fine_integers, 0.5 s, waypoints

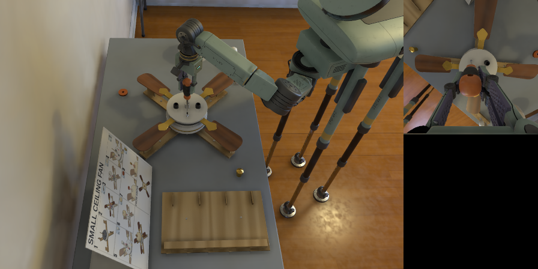R 696 -79 1056, 0 0 -100, 49 -87 0, 31. Base. Camera 1072 823 2042, -27 -54 -79, -92 39 5
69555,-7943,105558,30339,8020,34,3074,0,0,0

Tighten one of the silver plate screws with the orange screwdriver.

69070,-7785,104885,24468,19732,-49,2547,-27,42,-1
